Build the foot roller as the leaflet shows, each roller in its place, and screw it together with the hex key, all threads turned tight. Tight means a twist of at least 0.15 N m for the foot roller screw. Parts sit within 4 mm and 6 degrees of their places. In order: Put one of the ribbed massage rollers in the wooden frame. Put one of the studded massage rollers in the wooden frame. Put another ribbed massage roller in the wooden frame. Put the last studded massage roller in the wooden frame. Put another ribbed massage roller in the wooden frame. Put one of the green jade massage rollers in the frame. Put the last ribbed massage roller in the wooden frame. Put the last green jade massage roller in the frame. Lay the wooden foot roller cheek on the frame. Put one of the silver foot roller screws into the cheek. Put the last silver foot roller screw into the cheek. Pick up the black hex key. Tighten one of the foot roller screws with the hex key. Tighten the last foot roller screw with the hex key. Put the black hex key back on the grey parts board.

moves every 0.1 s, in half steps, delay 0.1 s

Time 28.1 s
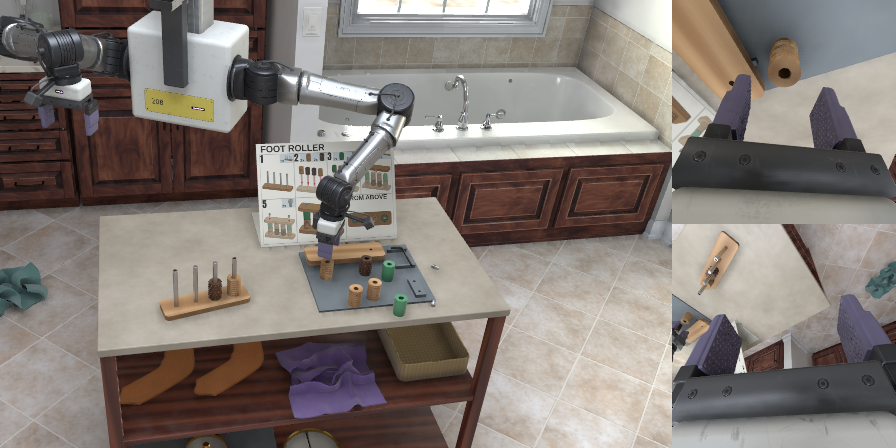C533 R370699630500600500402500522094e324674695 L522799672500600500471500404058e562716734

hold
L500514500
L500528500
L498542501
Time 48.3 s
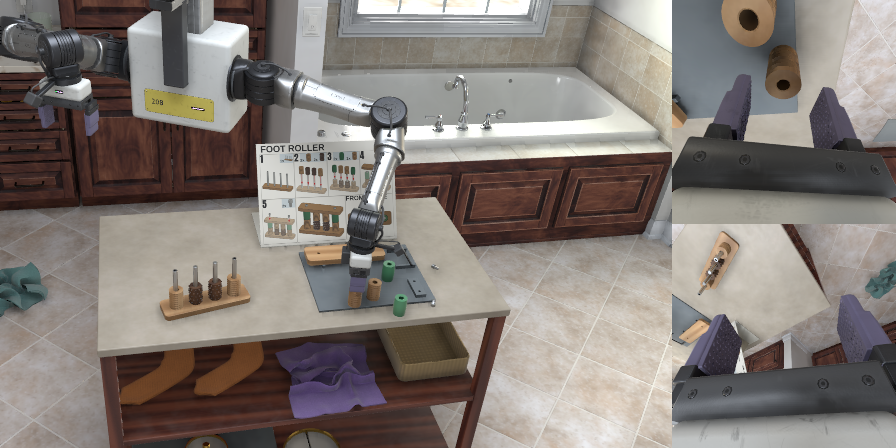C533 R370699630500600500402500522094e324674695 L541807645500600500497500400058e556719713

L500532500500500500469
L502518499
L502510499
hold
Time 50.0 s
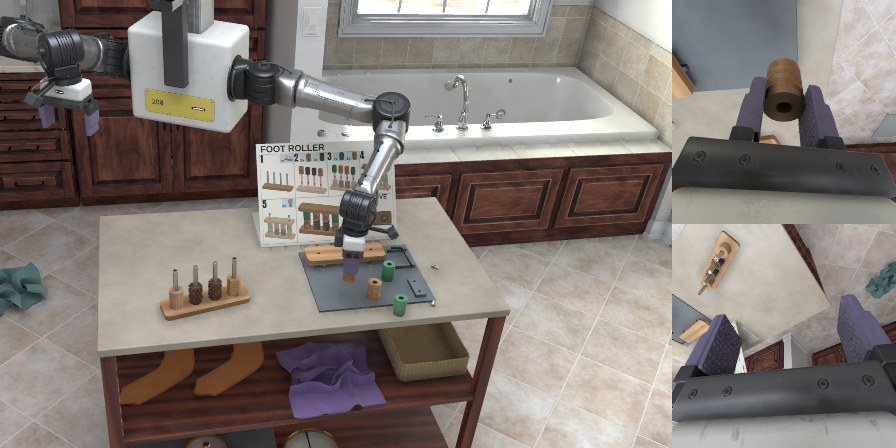C533 R370699630500600500402500522094e324674695 L530789644500600500497500400034e557716715

L371480492e476498443
L371480492e470494434
L371480492
L372482493
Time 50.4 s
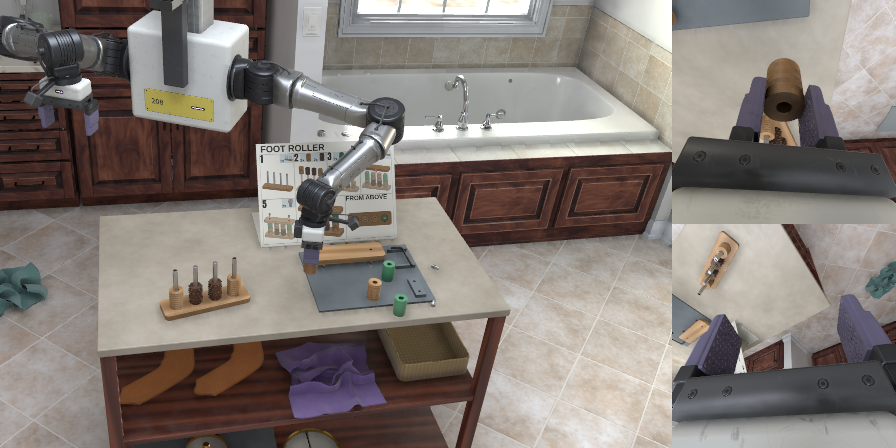C533 R370699630500600500402500522094e324674695 L503784642500600500497500400034e550716703

L372482493
L371480492
L371480492
L372480493e428494421
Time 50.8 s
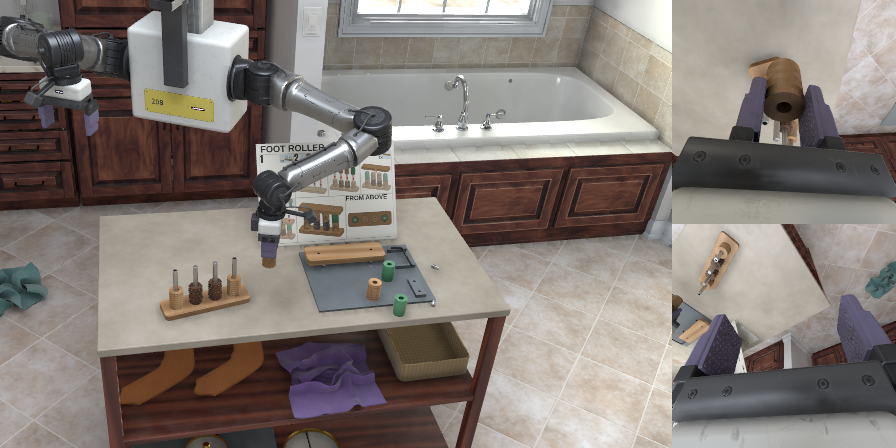C533 R370699630500600500402500522094e324674695 L476780641500600500497500400034e539717686

L379482494e421492425
L390484494e424496435
L413488496e439500452
L438492497e452498466
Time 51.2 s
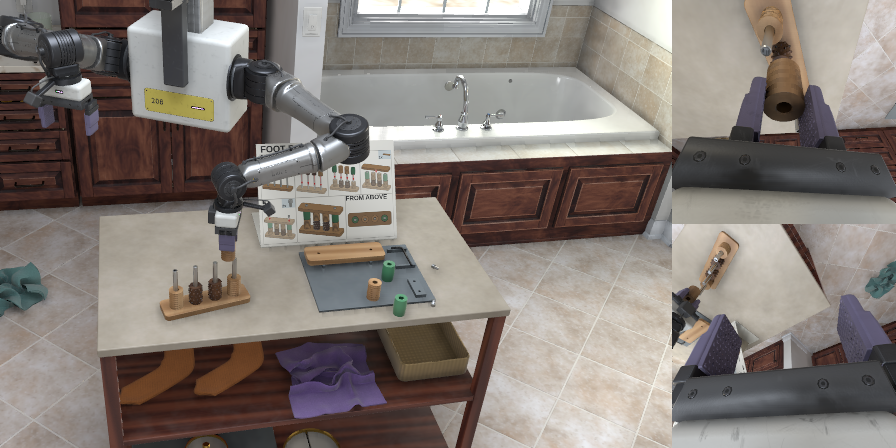C533 R370699630500600500402500522094e324674695 L452777640500600500497500400034e523716673

L468494498
L488498499
L497498499
hold
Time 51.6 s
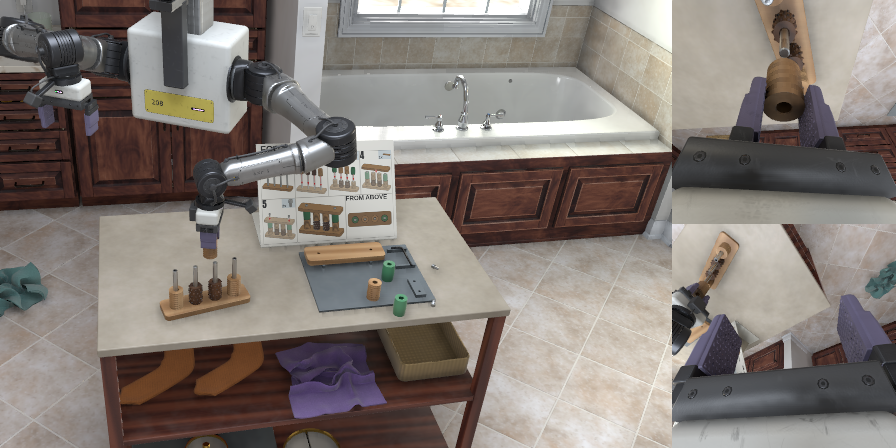C533 R370699630500600500402500522094e325674695 L446776639500600500497500400034e520715670

hold
hold
L512510503
L522522505498500501500
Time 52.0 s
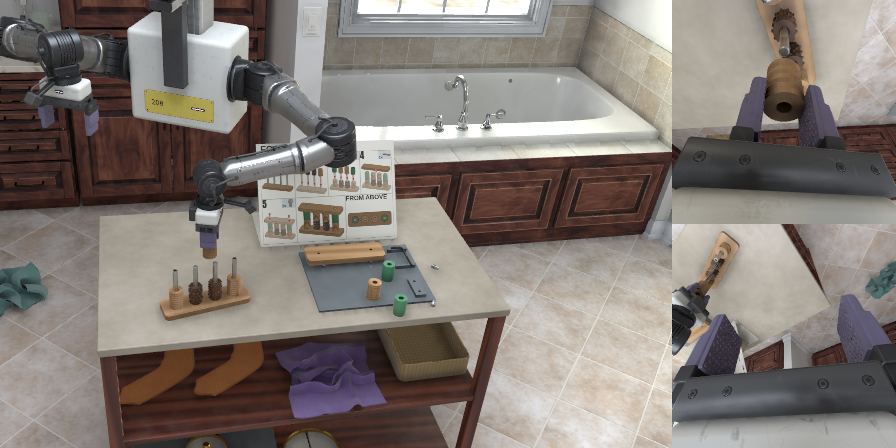C533 R370699630500600500402500522094e325674695 L446777639500600500497500400034e521716671

L520528504
L510526502
L502528499
L499532498
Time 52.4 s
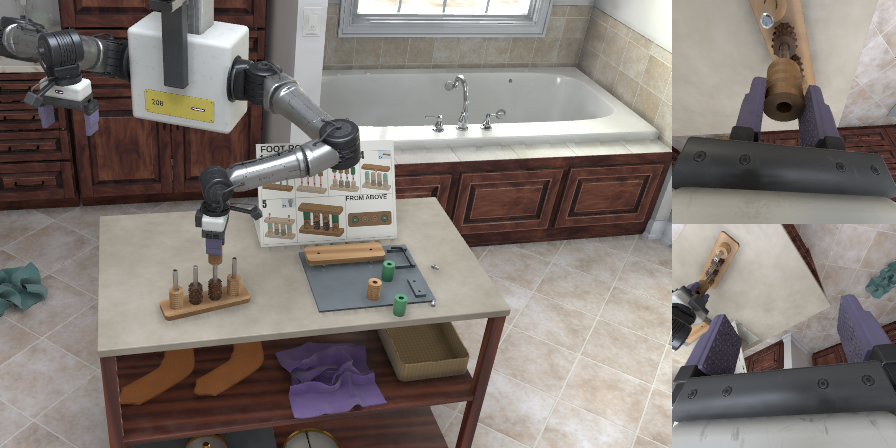C533 R370699630500600500402500522094e325675695 L449782640499600499497499400034e522718672

L500546500
L501558502
L500558500
L500548500
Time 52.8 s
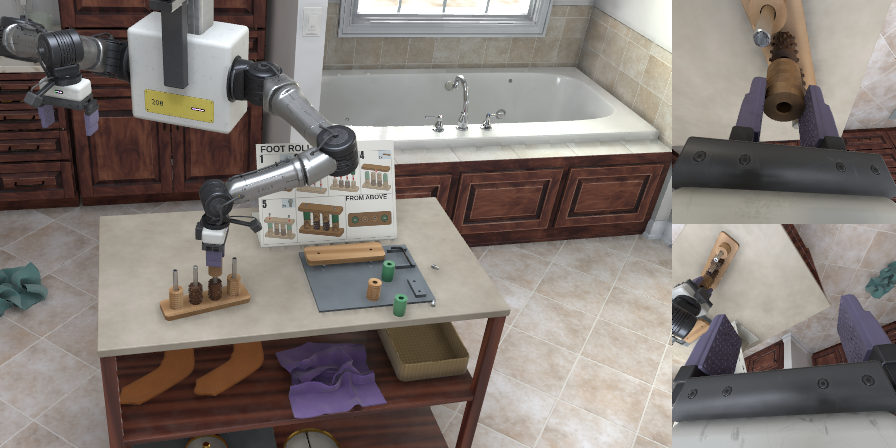C533 R370699630500600500402500522094e325675695 L449793640499600500497499400034e521723672

L500526500
L500508500
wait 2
L500500500500500500510
L500500500500500500507
hold
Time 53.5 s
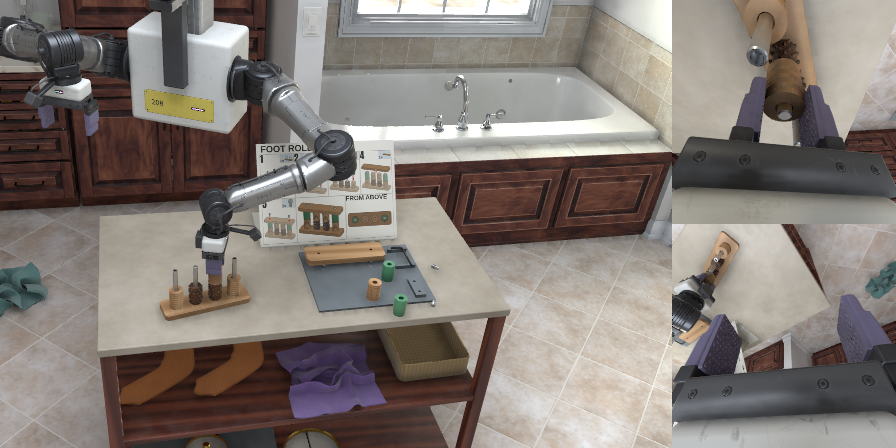C533 R370699630500600500402500522094e325675695 L449797640499600499497499400034e520725671

hold
hold
hold
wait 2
L500478500
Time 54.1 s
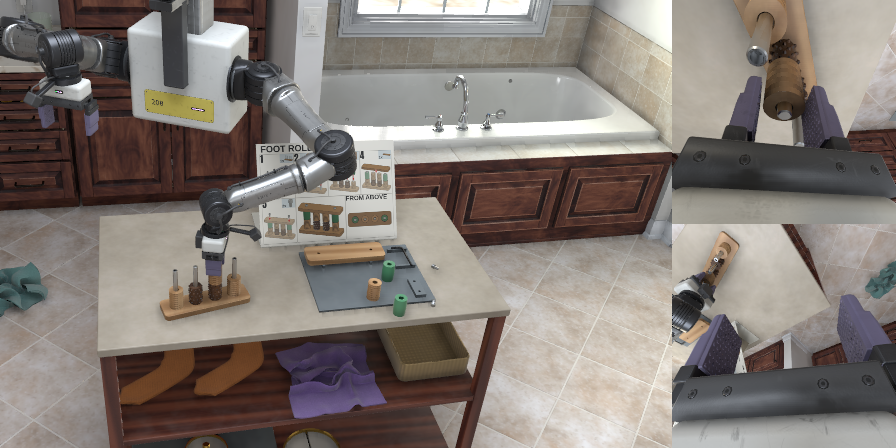C533 R370699630500600500402500522094e325675695 L449797640499600499497499400041e520725671

L505456502500500500517e508472503
L528442507
L556446515
L591474527
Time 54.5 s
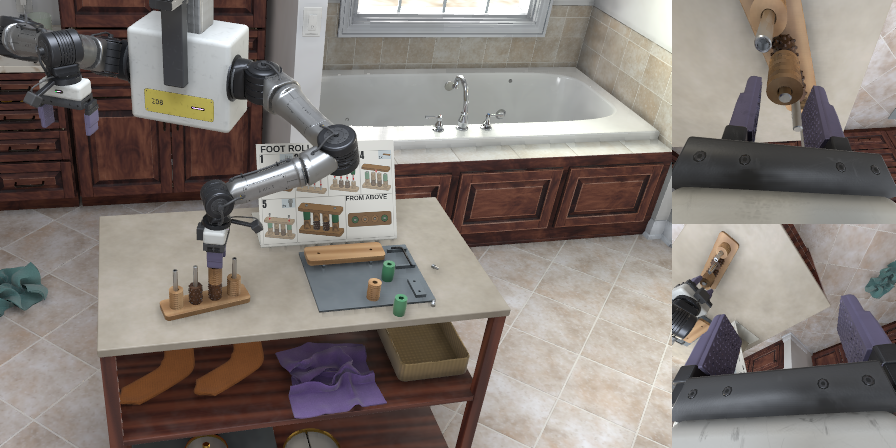C533 R370699630500600500402500522094e324674695 L453788641499600499497499400041e527719675

L614500538
L624516540
L626518539
L627518536
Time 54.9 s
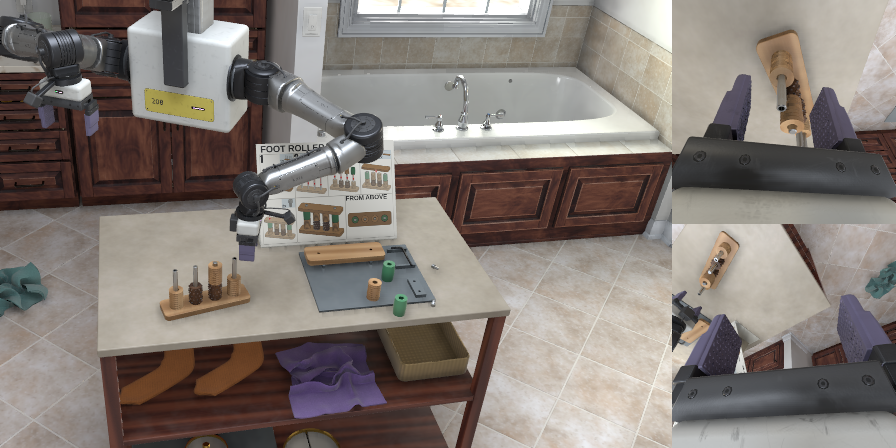C533 R370699630500600500402500522094e324674695 L476787648499600499497499400058e544719693

L626516539
L626516539
L625516537
L625516537501500497500
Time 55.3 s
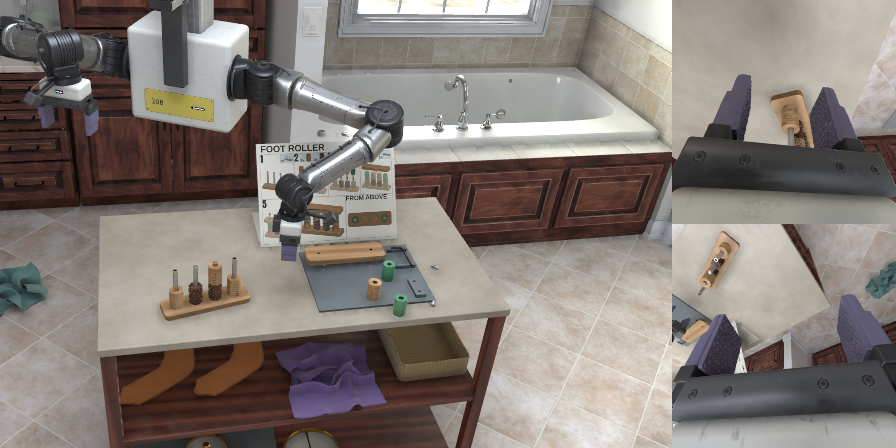C533 R370699630500600500402500522094e324674695 L502791656499600499497499400058e556717715

L626516539
L626516539
Re500502500 L627516536e517492581
L625516537e513496572
